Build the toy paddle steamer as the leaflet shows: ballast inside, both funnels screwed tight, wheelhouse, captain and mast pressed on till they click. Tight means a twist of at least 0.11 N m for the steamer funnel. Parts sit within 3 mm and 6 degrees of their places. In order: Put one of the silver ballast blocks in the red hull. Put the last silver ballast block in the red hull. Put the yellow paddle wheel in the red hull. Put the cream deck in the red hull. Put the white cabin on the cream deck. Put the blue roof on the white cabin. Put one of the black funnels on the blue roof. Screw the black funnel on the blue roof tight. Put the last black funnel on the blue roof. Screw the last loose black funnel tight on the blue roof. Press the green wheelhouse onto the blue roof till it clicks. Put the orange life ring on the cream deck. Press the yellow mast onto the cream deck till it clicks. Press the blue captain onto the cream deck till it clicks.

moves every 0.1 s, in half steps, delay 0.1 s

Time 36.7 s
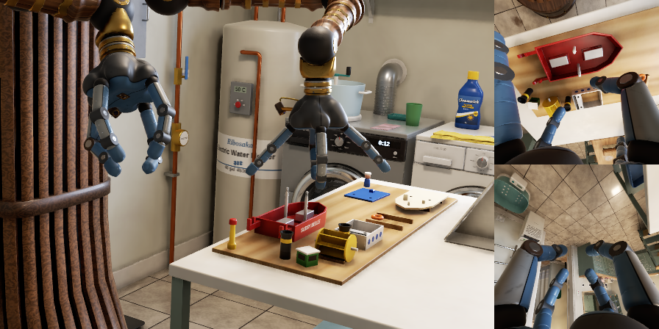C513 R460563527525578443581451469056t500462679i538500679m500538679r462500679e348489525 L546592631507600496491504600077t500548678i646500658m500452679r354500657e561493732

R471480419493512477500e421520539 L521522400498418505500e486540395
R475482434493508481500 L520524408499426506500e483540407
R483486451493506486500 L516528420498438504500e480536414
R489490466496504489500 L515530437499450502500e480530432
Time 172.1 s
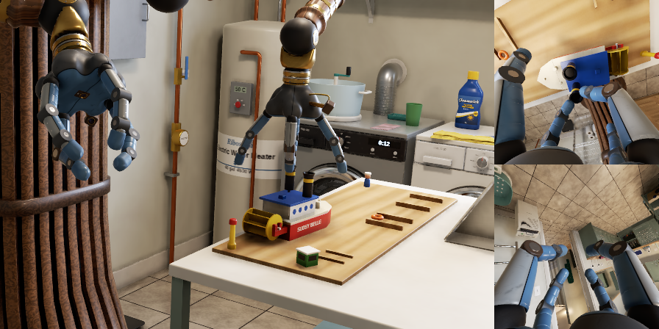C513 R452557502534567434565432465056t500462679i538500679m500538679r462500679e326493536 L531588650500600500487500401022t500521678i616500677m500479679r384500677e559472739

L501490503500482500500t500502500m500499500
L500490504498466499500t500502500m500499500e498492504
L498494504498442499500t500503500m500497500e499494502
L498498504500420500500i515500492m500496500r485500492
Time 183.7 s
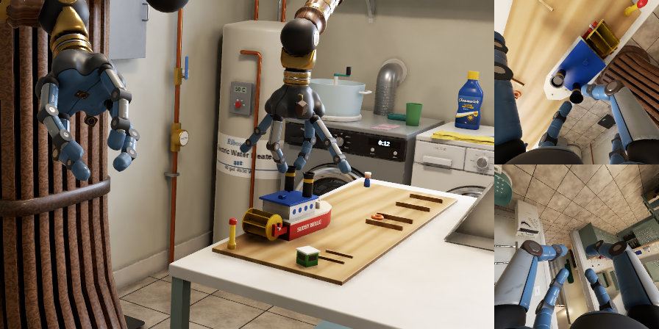C513 R452557502534567434565432465056t500462679i538500679m500538679r462500679e326493536 L531589649500600500435500424034t500527678i646500658m500473679r360500663e558469737

hold
L499498502
hold
Lt500499500m500502500
L498500504500502500500t500496500m500505500
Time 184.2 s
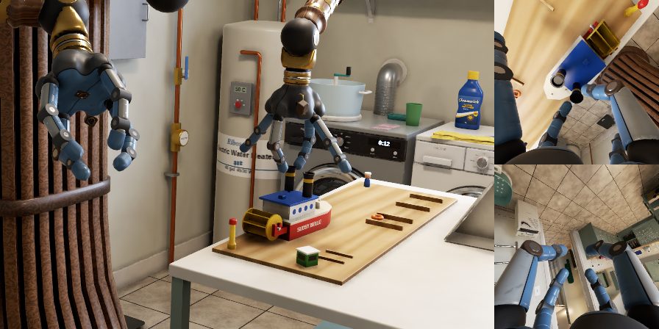C513 R452557502534567434565432465056t500462679i538500679m500538679r462500679e326493536 L531589649500600500434500424034t500527678i646500658m500473679r360500663e558469737

L498500504500504500500m500505500
L499500502500504500500t500496501m500505500
L501500503498506499500t500496501m500506500
L501500503498518499500t500495500m500501500
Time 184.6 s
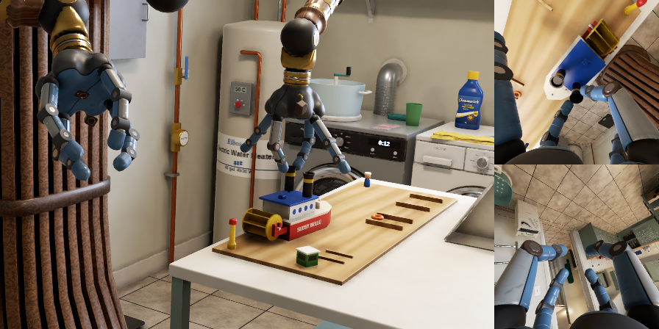C513 R452557502534567434565432465056t500462679i538500679m500538679r462500679e326493536 L531589649500600500433500426027t500523679i646500658m500477679r360500663e558469737

L498500504500532500500t500497498i499500501m500505497r495500495e500498496
L498500504500558500500t500493495i495500504m501511493r498500498
L501500503500582500500t500490494i493500506m501517491r502500502e501502498
L501500503500592500500t500490494i492500506m501515492r505500504
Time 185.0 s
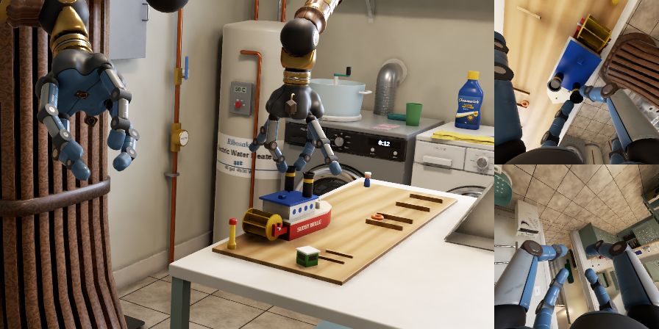C513 R452557502534567434565432465056t500462679i538500679m500538679r462500679e326493536 L531589649500600500415500447024t500522679i645500659m499478679r360500663e558469737

L499498502500594500500i492500506r506500504e501502494
L498498504500594500500i492500506r506500504
L498498504500594500500i492500505r506500504e500500496
L499498502500592500500i492500505r508500505
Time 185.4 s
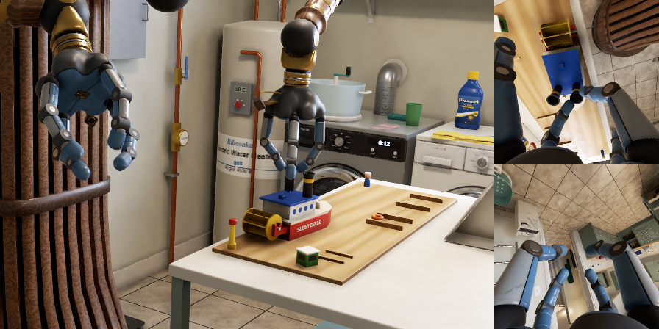C513 R452557502534567434565432465056t500462679i538500679m500538679r462500679e326493536 L532589649500600500401500516022t500521678i635500666m500479678r368500668e558469737

L499498502500592500500i492500505e501502498
L498498504500594500500i492500505r506500503
L498498504500594500500i491500505r504500502e500500496
L499498502500594500500i492500504r504500502
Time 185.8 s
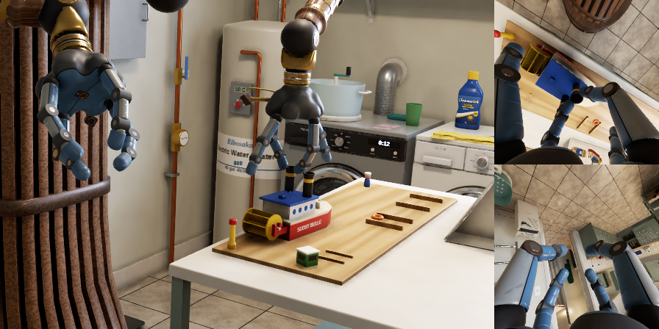C513 R452557502534567434565432465056t500462679i538500679m500538679r462500679e326493536 L532589649500600500430500571022t500521678i627500671m500479678r374500673e558469737

L499498502500594500500r505500502e501498498
L498498504500594500500i495500502
L498498504500594500500e501502498
L499498502500594500500r503500501
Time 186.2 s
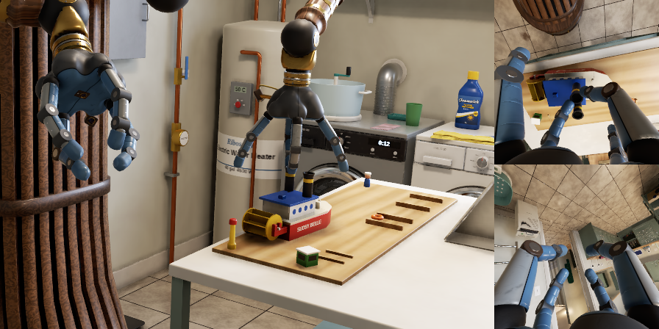C513 R452557502534567434565432465056t500462679i538500679m500538679r462500679e326493536 L532589649500600500504500600022t500521678i618500676m500479678r381500676e558469737

L499498502500594500500e501500498
L500498504500592500500
L498498504500592500500e500500496
L499498502500594500500
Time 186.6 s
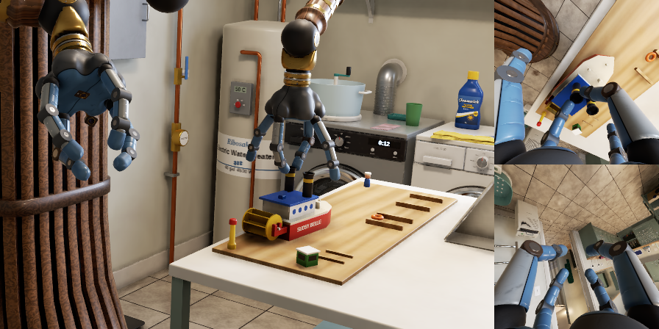C513 R452557502534567434565432465056t500462679i538500679m500538679r462500679e326493536 L532589649500600500570500572022t500521678i616500677m500479678r384500677e558469738

L499498502500594500500e501500494
L498498504500594500500
L498498504498594499500e500498500
L501500503498594499500
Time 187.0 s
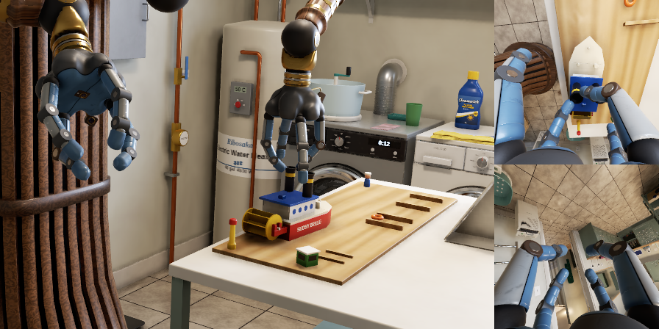C513 R452557502534567434565432465056t500462679i538500679m500538679r462500679e326493536 L531589649500600501600500507022t500521678i616500677m500479678r384500677e558469737

L499498502500594500500e501504494
L499498502500594500500
L501500503500594500500e501500498
L500498504498592499500
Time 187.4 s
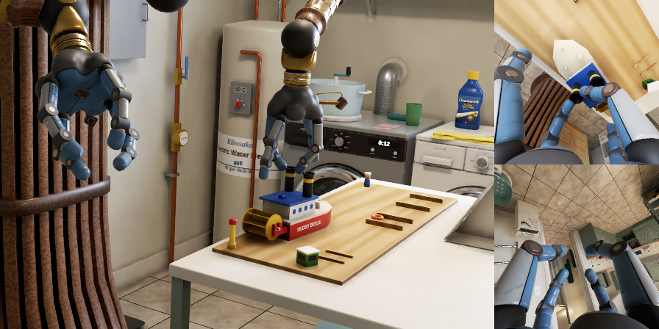C513 R452557502534567434565432465056t500462679i538500679m500538679r462500679e326493536 L531589649500600500579501439022t500521678i616500677m500479678r384500677e558470737

L498498504498592499500e499500497
L499500502500594500500
L499498502500588500500e500500491
L499498502500554500500
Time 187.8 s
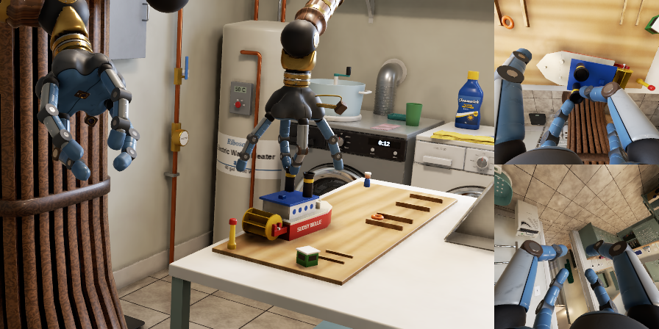C513 R452557502534567434565432465056t500462679i538500679m500538679r462500679e326493536 L532590649500600500527500404022t500521678i616500677m500479678r384500677e558469737

hold
hold
hold
Lt500495498m500507497
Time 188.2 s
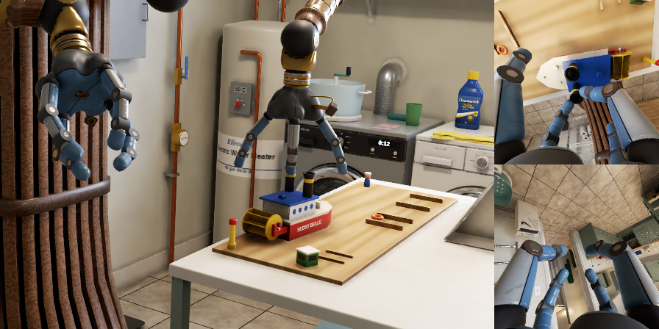C513 R452557502534567434565432465056t500462679i538500679m500538679r462500679e326493536 L532590649500600501494501400022t500521678i616500677m500479678r384500677e558469737

L498498504498496499500t500499500m500501500
L498496504498494499500t500501500m500499500
L499494502500494500500t500502500m500498500
L499492502500482500500t500502499m500498499
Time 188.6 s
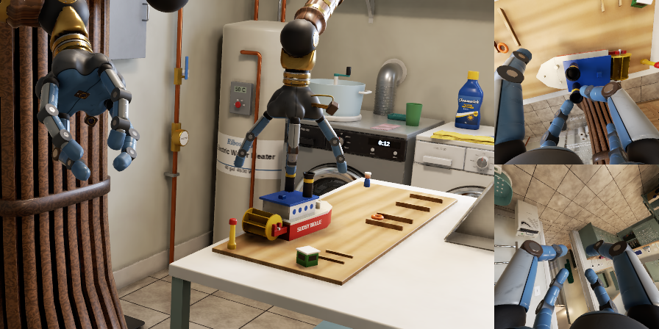C513 R452557502534567434565432465056t500462679i538500679m500538679r462500679e326493536 L532589649500600500498500400026t500523679i616500677m500477679r384500677e558469737

L498490504500466500500t500503499m500498499
L500494504500440500500m500497500e499498497
L500498504500416500500t500502500i514500493r487500493
L498498504500408500500t500501501i517500491r483500491e500500496
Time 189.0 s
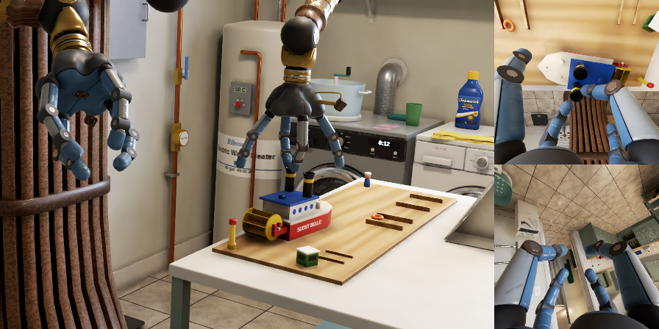C513 R452557502534567434565432465056t500462679i538500679m500538679r462500679e326493536 L532588649500600500533500406031t500526678i616500677m500475679r384500676e558468737

L498498504500406500500t500501501i517500490r483500490e500496496
L499500502500406500500i516500489r485500490
L499500502500406500500i514500490m500499500r487500490e501504494
L498498504500406500500i511500492r490500492e499494497
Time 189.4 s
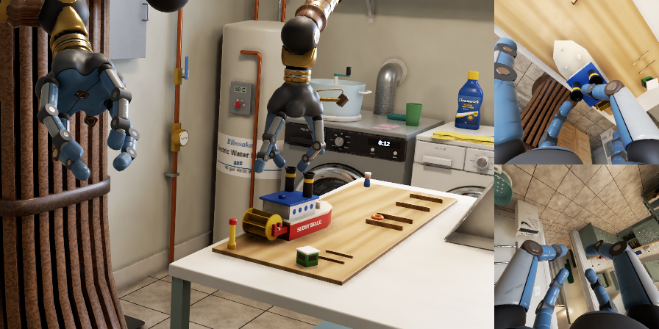C513 R452557502534567434565432465056t500462679i538500679m500538679r462500679e326493536 L532588649500600500588500452033t500527679i637500665m500474679r363500665e558468737

L498498504498406499500i506500495r493500495
L499498502500406500500e501502498
L499498502500408500500
L499500502500408500500e500496496
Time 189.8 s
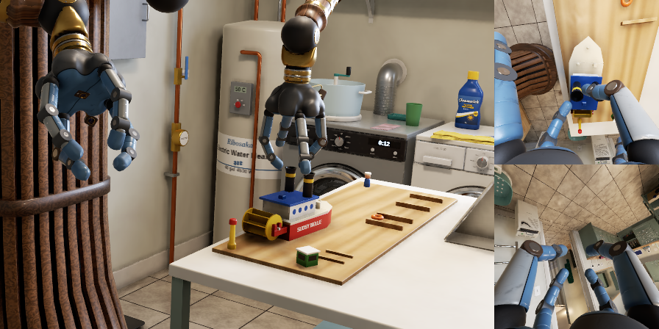C513 R452557502534567434565432465056t500462679i538500679m500538679r462500679e326493536 L532587649500600500597500523034t500527679i645500659m500473679r354500658e558467737

L498500504500406500500
L498498504500406500500e501500498
L499498502500406500500
L501498503500408500500e500498496
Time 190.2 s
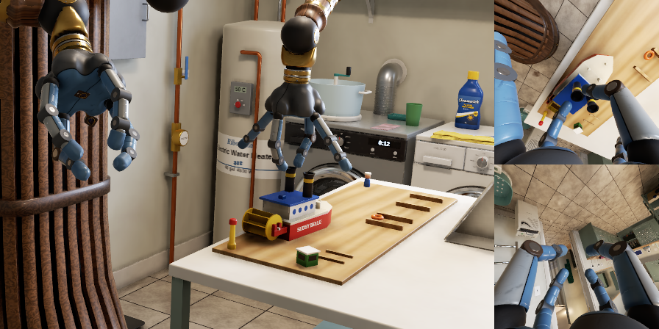C513 R452557502534567434565432465056t500462679i538500679m500538679r462500679e326493536 L531588649500600500558500582034t500527679i645500659m500473679r354500658e558466737

L500500504500408500500
L498498504500406500500e499496497
L499498502500406500500
L499498502500406500500e500498496
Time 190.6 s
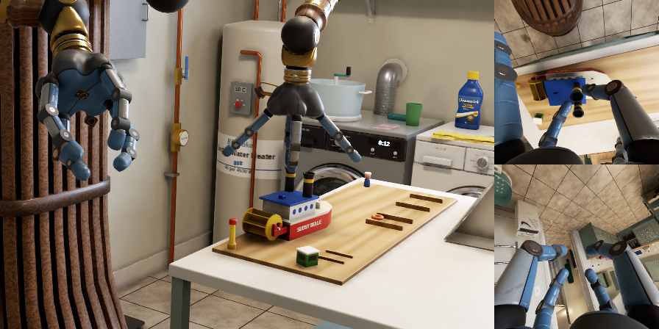C513 R452557502534567434565432465056t500462679i538500679m500538679r462500679e326493536 L532587649500600500489500599034t500527679i645500659m500473679r354500658e557465736

L498500504498406499500
L498500504498408499500e500500496
L498498504500408500500
L501498503500406500500e500498496
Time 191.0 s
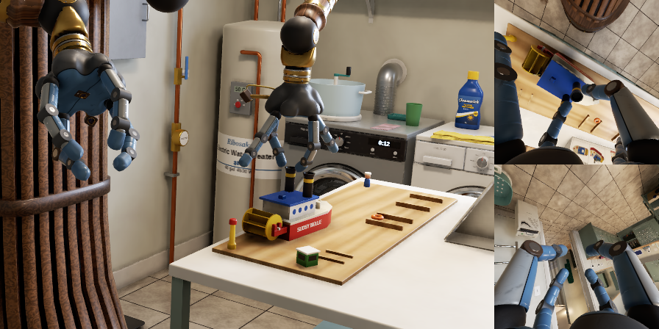C513 R452557502534567434565432465056t500462679i538500679m500538679r462500679e326493536 L531588649500600500426500567034t500527679i645500659m500473679r354500658e557465736

L501500503500406500500e500496496
L498498504500406500500
L498500504498408499500e499500497
L498504504498410499500e500498496
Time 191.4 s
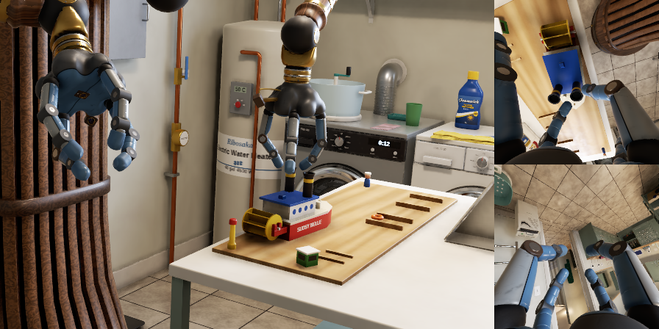C513 R452557502534567434565432465056t500462679i538500679m500538679r462500679e326493536 L532587649500600501400500500034t500527679i645500659m500473679r354500658e557464735

L498506504500410500500
L499506502500410500500e501504492
L499506502498416499500
L499502502498446499500
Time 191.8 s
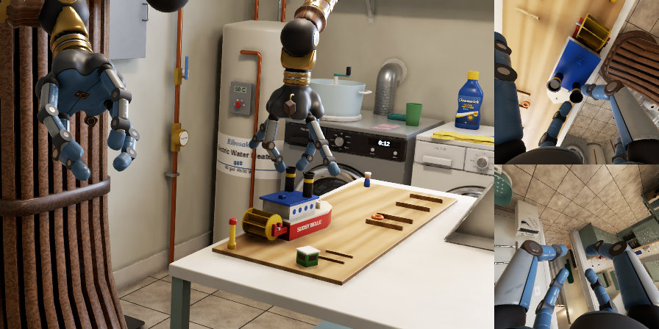C513 R452557502534567434565432465056t500462679i538500679m500538679r462500679e326493536 L532589649500600500423501436034t500527679i645500659m500473679r354500658e557464734

hold
L498498504500498500500
hold
hold
L501498503500504500500t500498500m500502500e500498496
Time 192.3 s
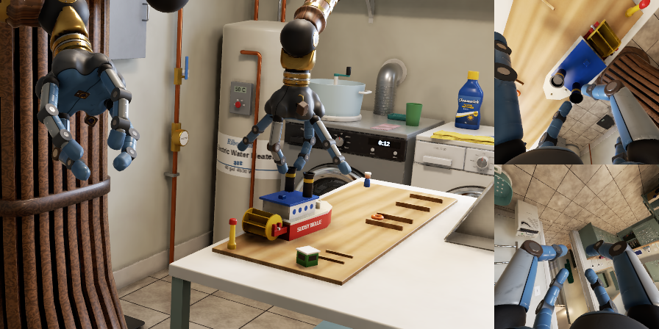C513 R452557502534567434565432465056t500462679i538500679m500538679r462500679e326493536 L531589649500600500435500424034t500527679i645500659m500473679r354500658e557464735

L500500504t500495500m500505500e500500496
L500500504500504500500e501500498
L498500504500508500500t500495500m500505500
L498498504500518500500t500500499m500505500
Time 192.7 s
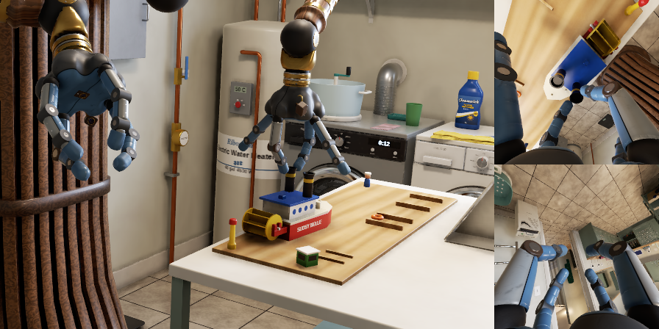C513 R452557502534567434565432465056t500462679i538500679m500538679r462500679e326493536 L532589650500600500433500426027t500523679i645500659m500476679r354500658e557464734

L498500504500534500500t500499499m500501499
L501500503500560500500t500495497i500500499m500506496r502500501e502504501
L499500502499584502500t500491496i497500503m500511493r506500505e501504498
L499498502500592500500t500489495i493500506m501515492r508500506
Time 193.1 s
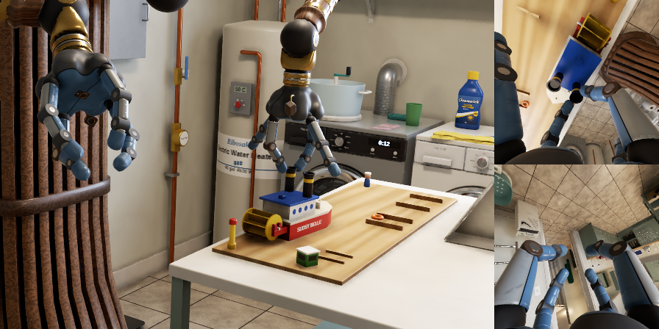C513 R452557502534567434565432465056t500462679i538500679m500538679r462500679e326493536 L532589650500600500415501447025t500523679i644500659m500478679r355500658e557464735

L499498502498594499500i492500507r508500506e501502503
L498498504500594500500i491500507r508500506
L498498504500594500500i492500506r508500506e502506501
L499498502500594500500i494500504r508500505
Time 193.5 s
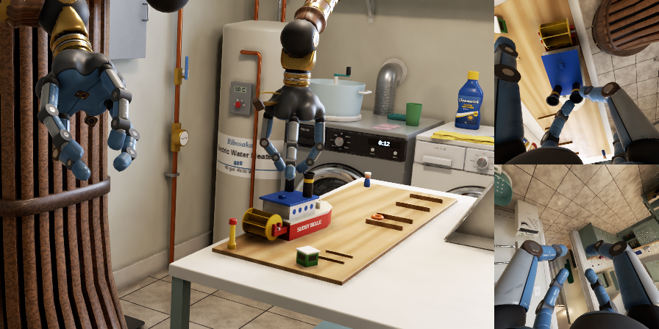C513 R452557502534567434565432465056t500462679i538500679m500538679r462500679e326493536 L532589650500600500401500517022t500521678i635500667m499479678r364500665e557465735

L499498502500592500500r508500505e501504498
L499500502500592500500m502514493r508500505
L498498504500594500500i497500502r508500505e501502498
L498498504500594500500i496500502r509500505
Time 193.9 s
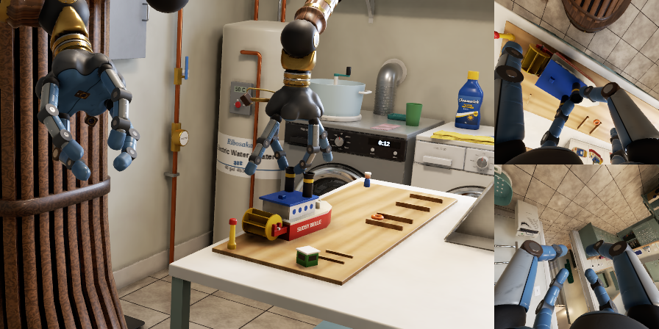C513 R452557502534567434565432465056t500462679i538500679m500538679r462500679e326493536 L532590650500600500438500578022t500521678i629500671m499479678r373500671e557466736

L498500504500594500500e501500498
L499500502500594500500
L499498502500594500500i496500502r504500502e502506496
L498498504500594500500i495500502r503500501
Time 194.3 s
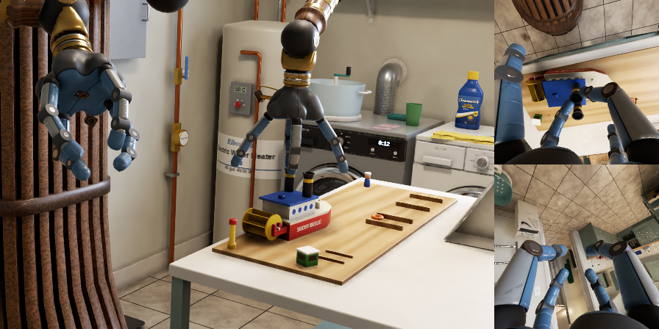C513 R452557502534567434565432465056t500462679i538500679m500538679r462500679e326493536 L532590649500600500506500600022t500521678i625500673m500479678r381500676e557466736

L498500504500594500500e501502498
L498500504500592500500i496500502m502515492
L500498504500592500500i495500502e500502496
L500500504500594500500
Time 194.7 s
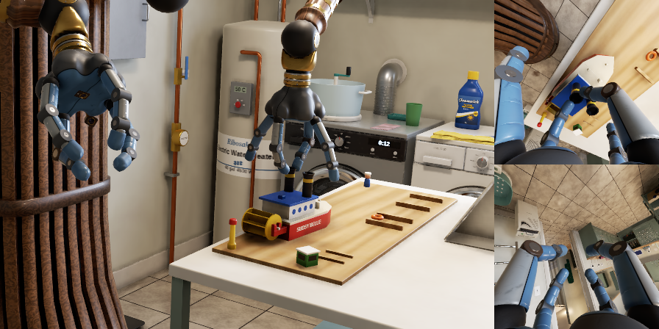C513 R452557502534567434565432465056t500462679i538500679m500538679r462500679e326493536 L532590649500600500571500571022t500521678i620500675m500479678r385500677e558467736

L498500504500594500500e502504496
L499498502500594500500
L501500503500594500500e501500498
L500500504498594499500
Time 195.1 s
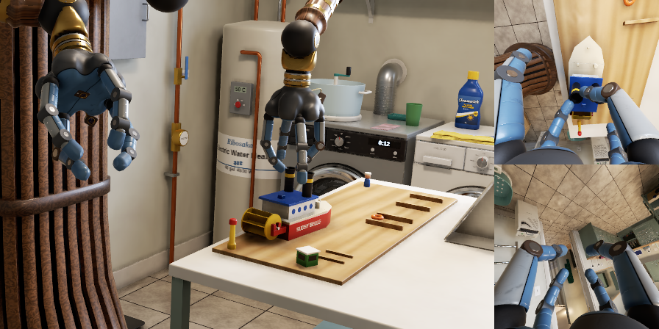C513 R452557502534567434565432465056t500462679i538500679m500538679r462500679e326493536 L531590649500600501600500506022t500521678i615500677m501479678r385500677e558467736

L500498504498594499500e500502500
L498500504500594500500
L499500502500594500500e501502494
L499500502500592500500
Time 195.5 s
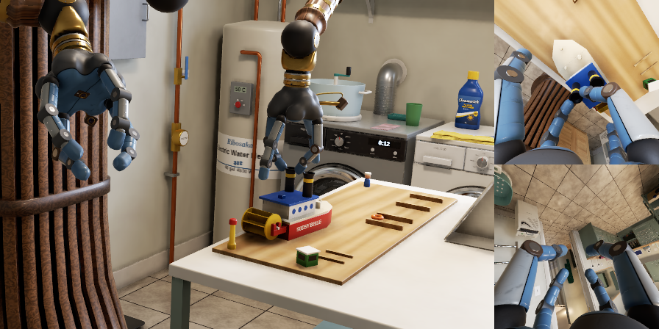C513 R452557502534567434565432465056t500462679i538500679m500538679r462500679e326493536 L532590650500600500578500438022t500521678i615500677m501479678r385500677e558467736

L499500502500592500500e502504496
L501500503498594499500
L501500503498586499500e500500500
L498500504500550500500
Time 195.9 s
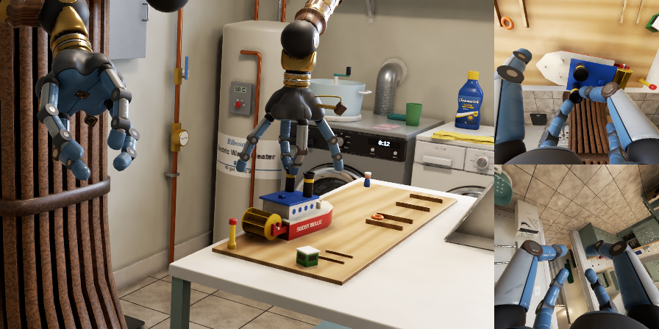C513 R452557502534567434565432465056t500462679i538500679m500538679r462500679e326493536 L532590650500600500517500401022t500521678i615500677m501479678r385500677e558468736

hold
hold
Lt500492496m500514493
L499498502500498500500t500496498m500507497
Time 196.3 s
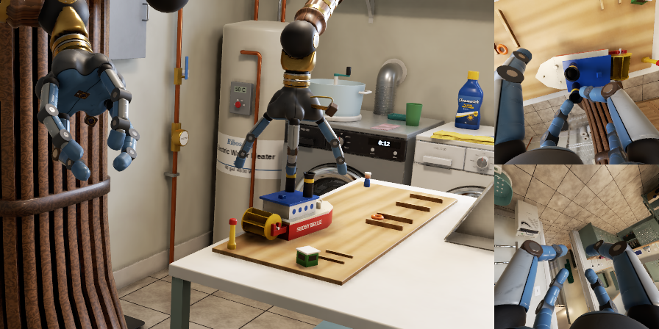C513 R452557502534567434565432465056t500462679i538500679m500538679r462500679e326493536 L532590650500600500495500400022t500521678i615500677m501479678r385500677e558467736

L499498502500496500500t500501500m500500501
L499496502500496500500m500499500
L499494502500494500500t500502500m500499500
L499492502500482500500t500502500m500498499
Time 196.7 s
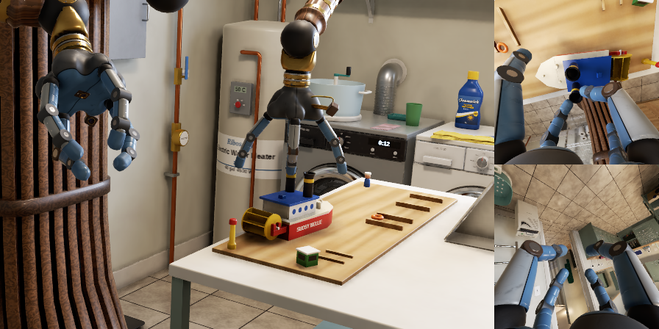C513 R452557502534567434565432465056t500462679i538500679m500538679r462500679e326493536 L532590650500600501497501400025t500522679i615500677m501477679r385500677e558467736

L500490504498464499500t500503500m500497499
L500494504498440499500e499496502
L498498504500418500500t500502500i513500494m499498500r487500494
L499498502500408500500t500502500i520500489m499499500r480500489e500496496
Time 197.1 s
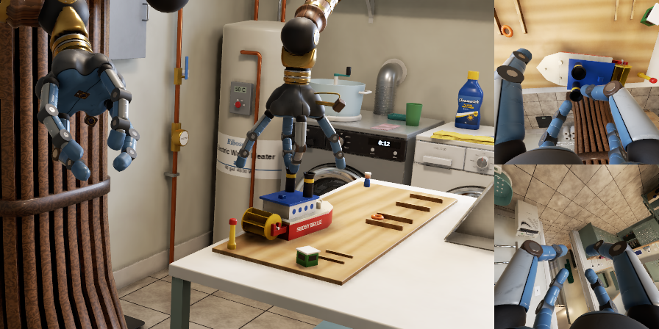C513 R452557502534567434565432465056t500462679i538500679m500538679r462500679e326493536 L532588650500600500525500403031t500525678i615500677m501474678r385500677e557466737

L499498502500406500500i523500486r477500486
L499498502500406500500i516500489m499499500e500498496
L498500504500406500500i512500491r489500491
L498500504500406500500i507500494r493500494e500498496
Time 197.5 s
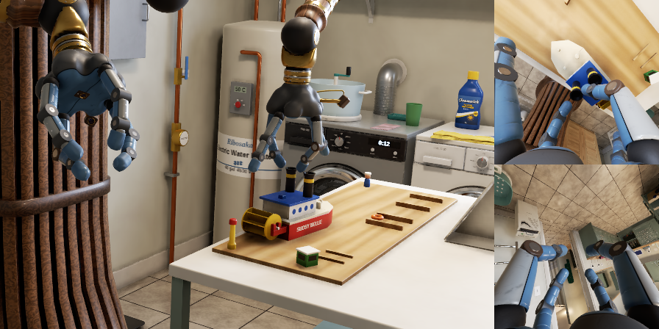C513 R452557502534567434565432465056t500462679i538500679m500538679r462500679e326493536 L532588649500600500583500444033t500527678i638500664m500474678r362500664e557465736

L498500504500406500500
L499498502500406500500i502500498e500498496
L499498502500408500500
L499498502500408500500r499500499e500498496
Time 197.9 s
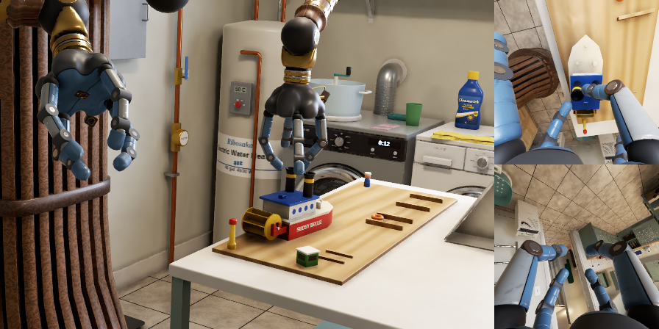C513 R452557502534567434565432465056t500462679i538500679m500538679r462500679e326493536 L532588650500600500599500514034t500527678i645500658m500473678r355500658e557465736

L498500504500406500500
L498500504500406500500e500496496
L500498504500406500500
L501498503500408500500e500496496
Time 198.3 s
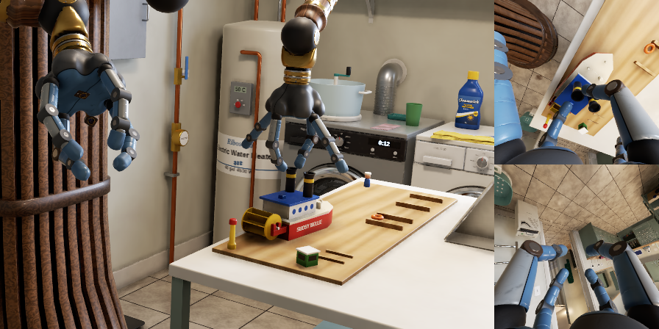C513 R452557502534567434565432465056t500462679i538500679m500538679r462500679e326493536 L532588650500600500565500576034t500527678i645500658m500473678r354500658e557464735

L499498502500408500500
L498498504500406500500e500500496
L498500504498406499500e498496495
L499498502498408499500
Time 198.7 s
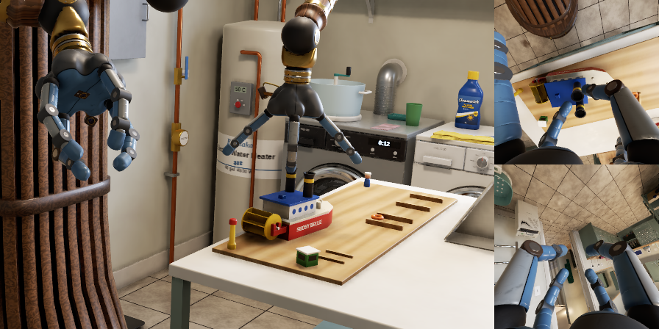C513 R452557502534567434565432465056t500462679i538500679m500538679r462500679e326493536 L532588650500600500498500600034t500527678i645500658m500473678r354500658e557463735

L499498502500408500500e500498496
L498498504500406500500e499494493
L498498504500406500500e499498493
L498500504500406500500e500498496
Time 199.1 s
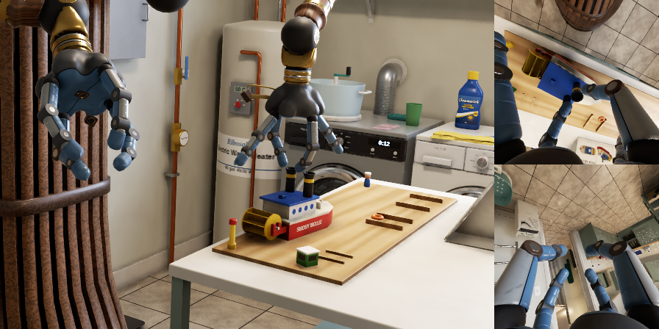C513 R452557502534567434565432465056t500462679i538500679m500538679r462500679e326493536 L532588650500600500432500573034t500527678i645500658m500473678r354500658e556461734

L499500502498406499500e499494497
L499498502498408499500
L498500504500408500500e500498496
L500504504499410502500
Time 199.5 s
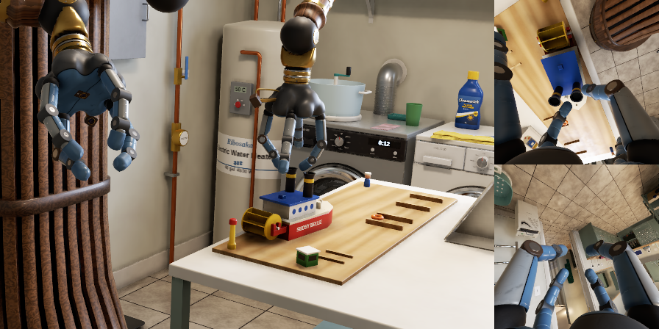C513 R452557502534567434565432465056t500462679i538500679m500538679r462500679e326493536 L532588649500600500400500509034t500527678i645500658m500473678r354500658e556460733

L501506503500412500500e501500494
L499506502500410500500
L499504502498414499500e500498491
L500502504498446499500
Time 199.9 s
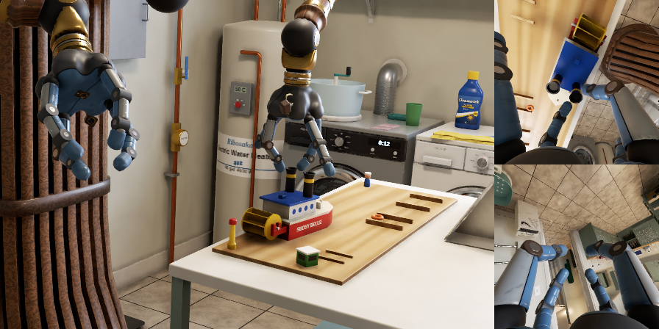C513 R452557502534567434565432465056t500462679i538500679m500538679r462500679e326493536 L532589650500600501413500450034t500527678i645500658m500473678r354500658e556460732

L498500504500482500500
hold
hold
hold
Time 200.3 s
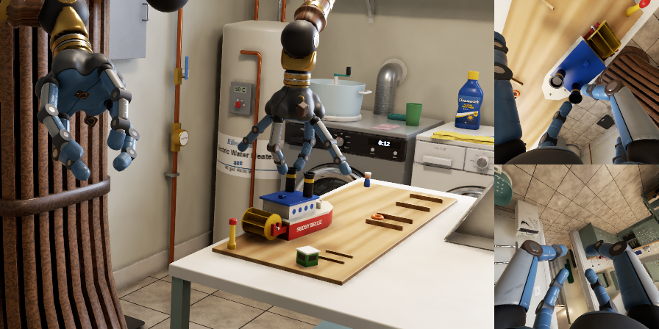C513 R452557502534567434565432465056t500462679i538500679m500538679r462500679e326493536 L531590650500600500435500424034t500527678i645500658m500473678r354500658e556459732

L500498504500502500500t500496500m500504500e503510503
L500498504500504500500e506520511
L500498504500506500500t500496500m500504500e508526512
L500498504498506499500t500496500m500504500e508528512
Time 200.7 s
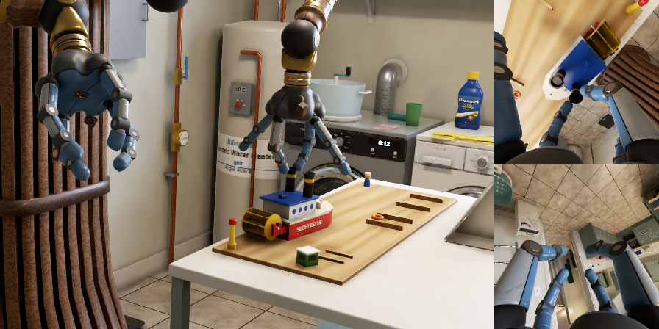C513 R452557502534567434565432465056t500462679i538500679m500538679r462500679e326493536 L532590650500600500433500426028t500523678i645500658m500476679r354500658e556461733

L499500502498518499500t500496500m500504500e505516504
L499500502500534500500t500501500m500505500
L498500504500560500500t500497498m501505497r501500501
L498502504500582500500t500491495i495500504m501514492r506500505e503510499
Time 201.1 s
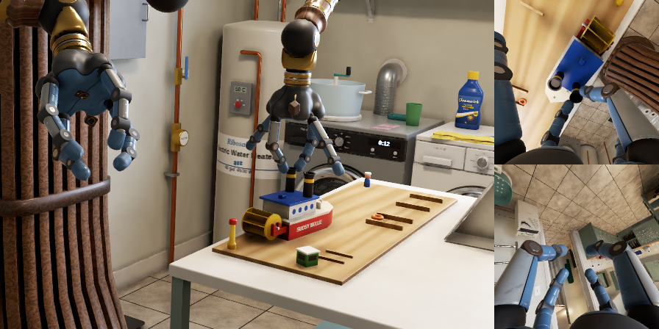C513 R452557502534567434565432465056t500462679i538500679m500538679r462500679e326493536 L532589650500600500419500441025t500522679i645500658m499478680r354500658e557464735

L499502502500590500500t500485492i492500506m501521487r508500506e502504496
L499500502500592500500t500485492i492500506m501522487r508500506
L499500502500592500500i492500506m502522487r508500506e501504498
L499500502500592500500i492500506r508500506
